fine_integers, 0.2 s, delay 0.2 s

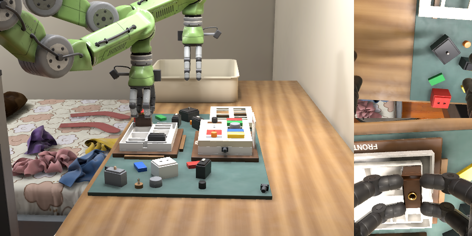R 334 131 68, 0 0 -100, 6 100 0, 16, tips 18 -17 130, 18 15 130, -18 16 131, -18 -16 131. L 472 381 149, 0 0 -100, 0 -100 0, 126, tips 18 74 147, 18 -74 147, -18 -74 147, -18 74 147. Base. Camera 495 -1186 430, -5 96 -27, 100 5 -2
33401,13072,6782,977,31388,29,1622,1843,-1712,13023,1842,1510,13037,-1842,1560,13050,-1842,-1642,13074,47156,38111,14941,-31400,10,60,12610,1842,7399,14658,1842,-7406,14655,-1842,-7406,14655,-1842,7406,14654,0,0,0

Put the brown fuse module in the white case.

33408,13048,5244,981,31386,30,86,1843,-1104,12688,1842,385,12428,-1842,436,12419,-1842,-390,12364,47151,38110,14947,-31401,10,61,12610,1842,7400,14658,1842,-7407,14654,-1842,-7407,14654,-1842,7407,14654,-11,0,-1
